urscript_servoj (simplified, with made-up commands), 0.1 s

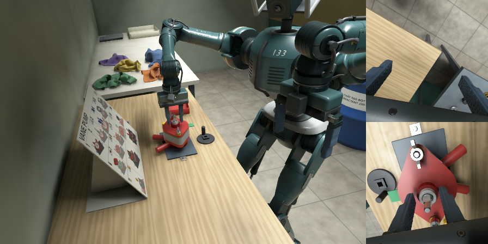R joints 113 34 -116 104 -74 74 -10, 448 -139 115, 0 0 -100, 96 -29 0, 40. L joints -17 125 26 97 124 -92 21, 406 389 289, 0 0 -100, 0 100 0, 110. Torso joints 352. Base. Camera 850 689 624, -41 -77 -49, -86 50 -8
right: servoj([1.9649, 0.5939, -2.0228, 1.8079, -1.2968, 1.2914, -0.1767])
right: rq_move(162)
left: servoj([-0.2880, 2.1761, 0.4606, 1.6941, 2.1574, -1.5990, 0.3600])
left: rq_move(0)
set_torso([0.352])
set_base([0.000, 0.000, 0.0000])

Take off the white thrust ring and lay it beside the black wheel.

right: servoj([1.9642, 0.5934, -2.0226, 1.8065, -1.2964, 1.2918, -0.1777])
right: rq_move(218)
